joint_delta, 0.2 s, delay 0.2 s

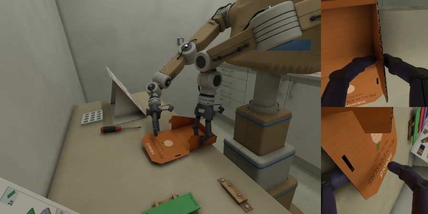R joints 61 1 -116 16 0 43 77, 562 -43 899, 28 76 -59, 24 54 81, 39, tips 0 -28 146, 0 28 147. L joints 79 -8 -113 68 -69 -18 79, 425 71 898, 26 11 -96, -3 99 10, 4, tips 0 16 145, 0 -4 145. Torso joints 627. Base. Camera 727 529 1287, -30 -87 -40, -93 36 -10

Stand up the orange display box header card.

R500501500501500499500501t500499500i500500500 L500501500499501500499514t500501501i500487501 B500500500
